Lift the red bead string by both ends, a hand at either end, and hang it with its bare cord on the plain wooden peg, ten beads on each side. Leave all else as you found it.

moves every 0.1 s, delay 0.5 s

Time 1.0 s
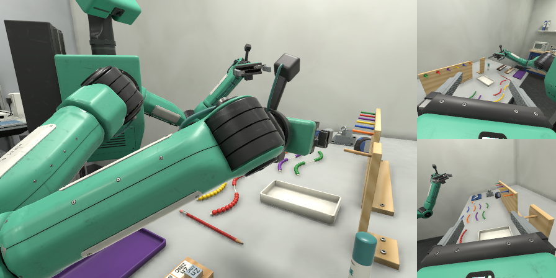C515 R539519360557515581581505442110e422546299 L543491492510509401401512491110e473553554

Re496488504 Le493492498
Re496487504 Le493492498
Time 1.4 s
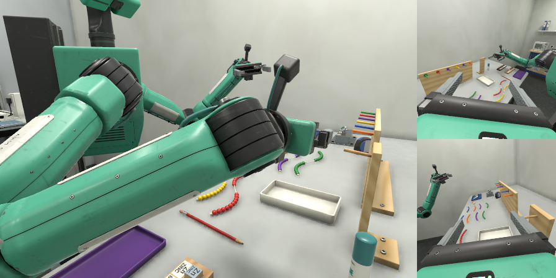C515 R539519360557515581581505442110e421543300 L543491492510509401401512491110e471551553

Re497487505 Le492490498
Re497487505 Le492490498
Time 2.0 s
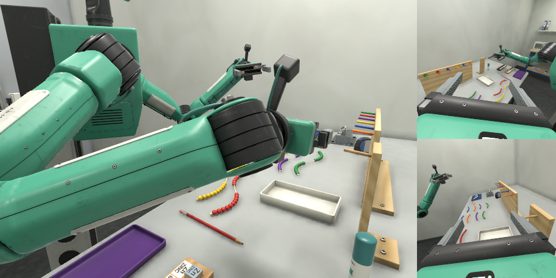C515 R539519360557515581581505442110e418535304 L543492492510509401401512491110e466546552

Re498487505 Le493489498
Re499487505 Le493488498
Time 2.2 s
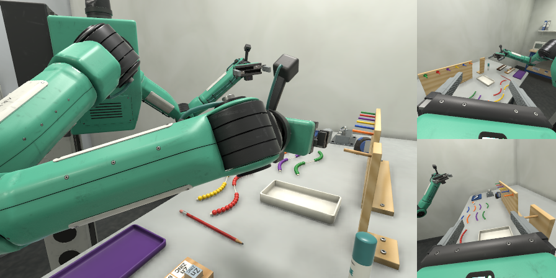C515 R539519360557515581581505442110e417532305 L543492492510509401401512491110e464544552

Re499487505 Le493488498
Re499487505 Le493488497
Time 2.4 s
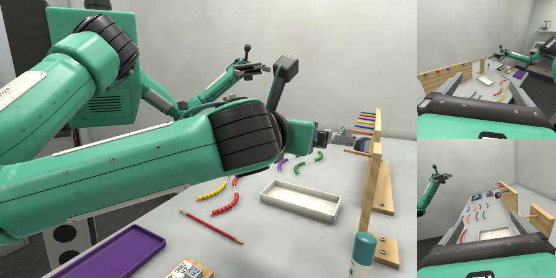C515 R539519360557515581581505442110e416530306 L543492492510509401401512491110e462542552

Re500487505 Le493488497
R499498501e500487505 Le494487497
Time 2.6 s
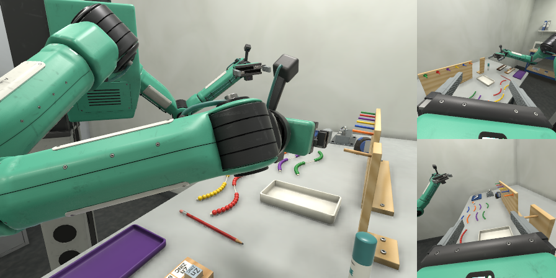C515 R539519360557515581581505442110e415527307 L543492492510509401401512491110e460539551

Re500489504 Le495489498
Re500492503 L498499500e496491499
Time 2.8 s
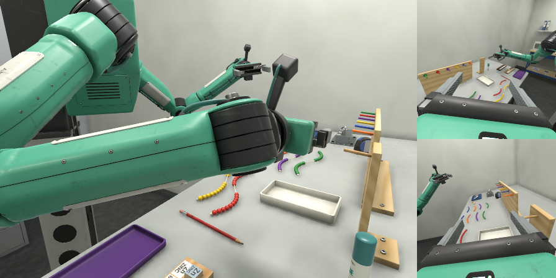C515 R539519360557515581581505442110e415523309 L543491492510509401401512491110e458535550

Re500494503 Le497493499
Re500494502 Le498494499
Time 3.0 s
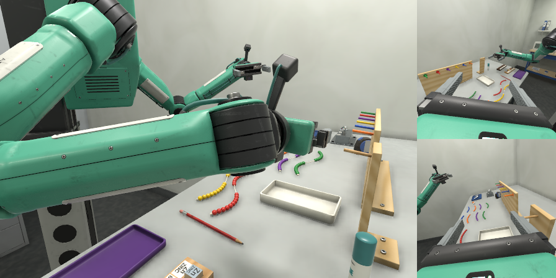C515 R539519360557515581581505442110e414521310 L543492492510509401401512491110e457534550

R498498500
Re501497501 Le500497499
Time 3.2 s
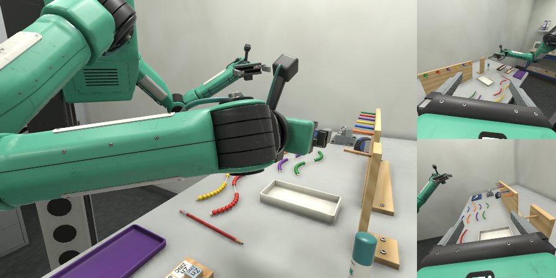C515 R539519360557515581581505442110e414518311 L543491492510509401401512491110e455531549

hold
R499498501
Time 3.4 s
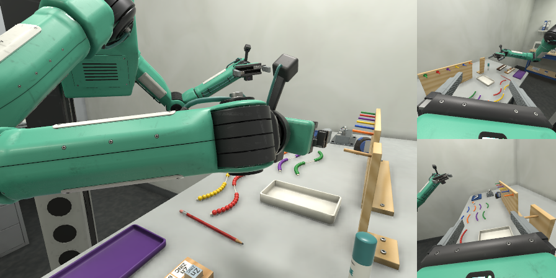C515 R539519360557515581581505442110e414517312 L543492492510509401401512491110e454530549

hold
hold
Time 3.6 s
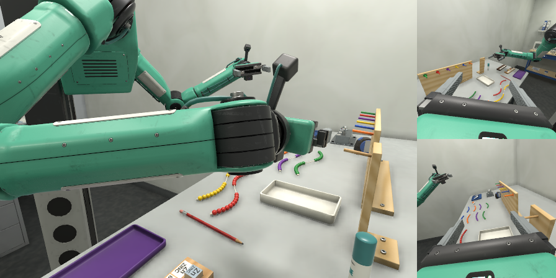C515 R539519360557515581581505442110e414515313 L543491492510509401401512491110e454528549

hold
R493503502499501501500 L497505494502501499500
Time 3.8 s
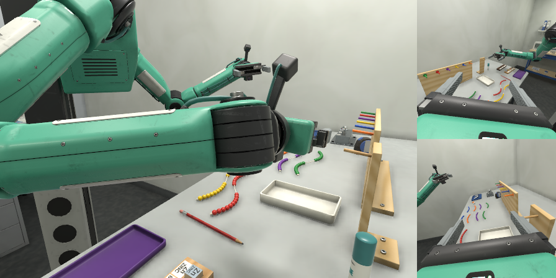C515 R539519360557515581581505442110e414515313 L543492492510509401401512491110e453528549

R486509504497502504500 L496512485506503499500
R478515505494504507500 L495521474509505499500
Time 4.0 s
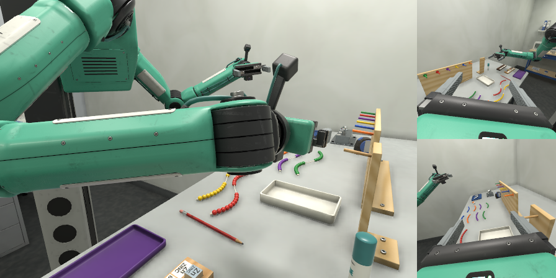C515 R539519360557515581581505442110e414515313 L543492492510509401401512491110e453528549

R471521506491506510500 L494529465512506498500
R468524507490506511500e470479501 L493534461514506498500
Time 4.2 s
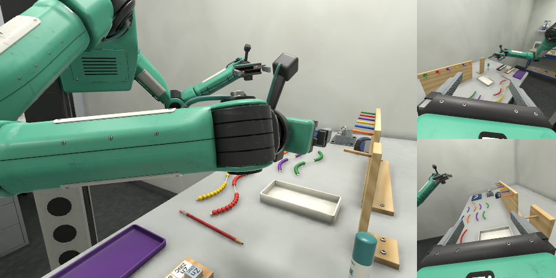C515 R539519360557515581581505442110e414515313 L543492492510510401401512491110e453528549

R467525507490506511487e471489509 L493534461515507498487
R468525507490506512500e472496514 L493535462515507497500
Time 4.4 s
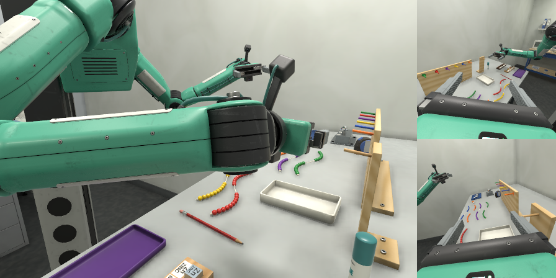C515 R537520360558517580580505441110e413514313 L542494490509512401401512493110e453528548

R469524507490506513469e474500518 L493536462515507497482
R469524507490506512500e476504521 L493536463515507498500
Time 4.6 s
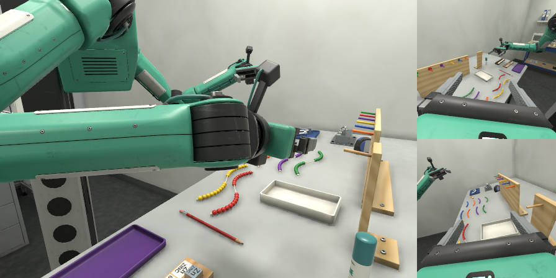C515 R532525361559525576578507437110e408511313 L542499483505520402401514498110e455527547

R470525506489507512460e477509525 L493537464516508498478
R472524505489507513460e481516530 L492537466516508497500
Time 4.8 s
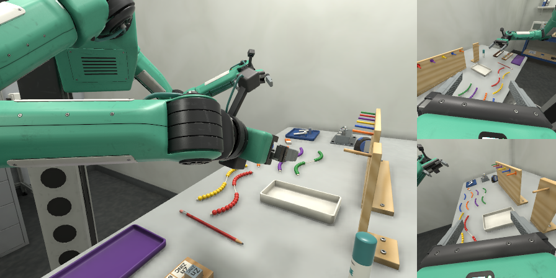C515 R525530362560536571574508433110e400506313 L541507474500531405401515505106e456527545

R473523505489507513460e485520535 L492536467517508497480
R476522505489506513464e490525537 L492537470517507498500
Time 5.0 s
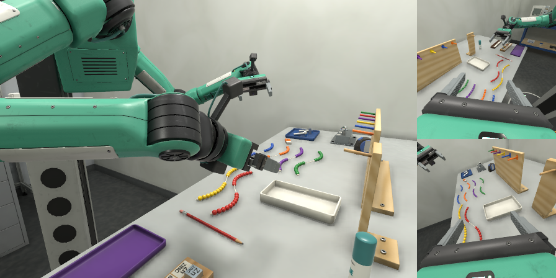C515 R518536364560547565570509429110e394505316 L540515465496541409402515512087e459527542

R479520504489506514472e496521529 L492536472516507497490
R482519503489507514500e502514515 L491536475516508497500
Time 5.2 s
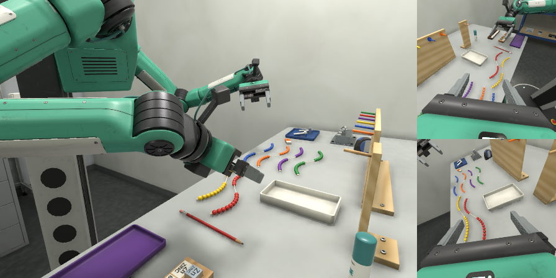C515 R511542365558557558565509425106e388506321 L539524456491552415403514519068e462526539

R485517501489507513500e506511506 L491535478516508497500
R489514500489506512500 L492532483515507498500
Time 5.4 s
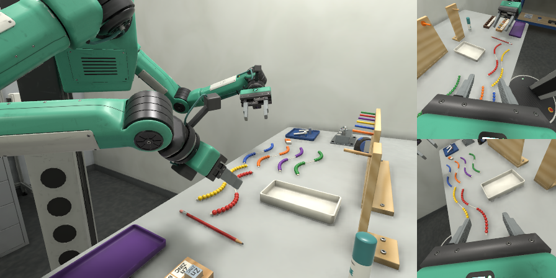C515 R506548366556567549559509420063e383509327 L538533448486562423405513527046e465524534

R493511501491505511500 L493527488513506498500
R496507501494504508500 L494519494510504498500
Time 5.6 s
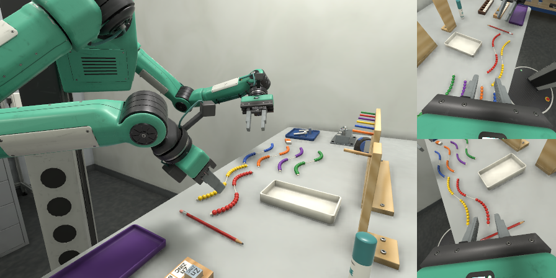C515 R501553366551576540554508416028e379514336 L536541441483572432407510534028e469523530

R498503500495503505500 L496512497506503499500
L497504499503502499500
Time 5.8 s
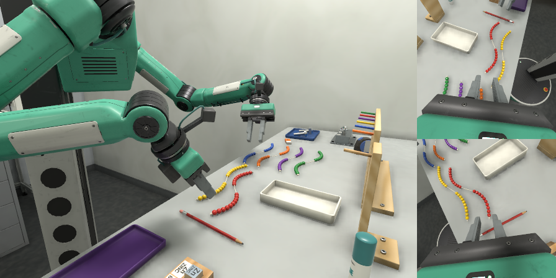C515 R497557367545584530549505413027e379517340 L535549436480580443409507541027e472521524

L498500500
hold
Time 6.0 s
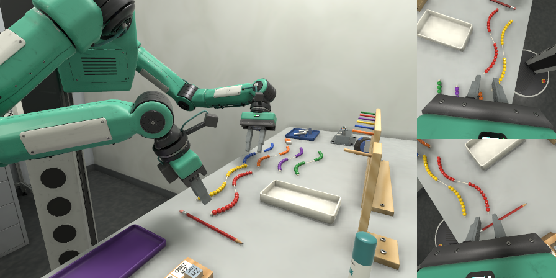C515 R495560367539590521544502410027e381520341 L533556432478586454412503547027e474519519

hold
hold
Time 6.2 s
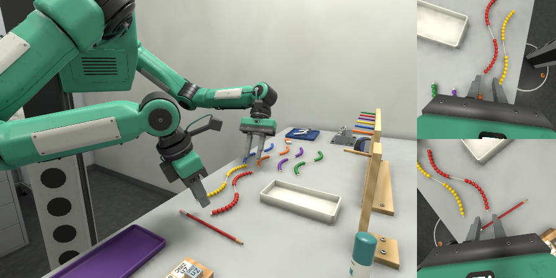C515 R495562366534592516541501409027e384522341 L532560431478589460413501549027e476518516

hold
R498499501 L498499501
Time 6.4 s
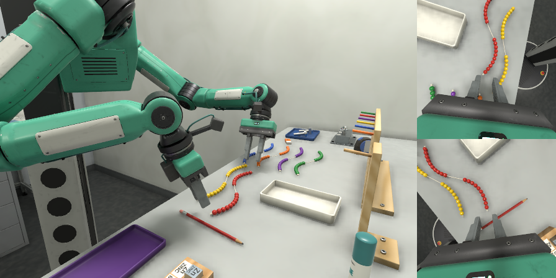C515 R495562366533593515541500409027e385523341 L532561430478590462414500550027e476518515

L498498501
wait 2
R499499501
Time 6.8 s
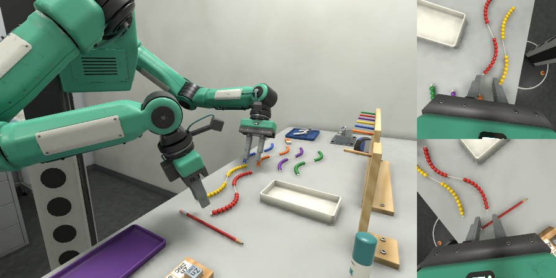C515 R495562366533593515541500409027e385523341 L532561430478590462414500550027e476518515

hold
R502500502 L498500499
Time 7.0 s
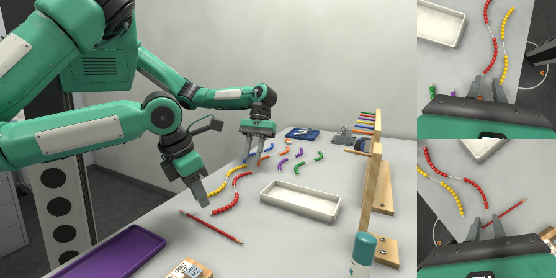C515 R495562366533593515541500409027e385523341 L532561430478590462414500550027e476518515

R508502503500500501500 L496503495500501500500
R513506504 L494508491500503500500
R516513505 L493513489500505500500
R514515505500501500500 L493514490500505500500
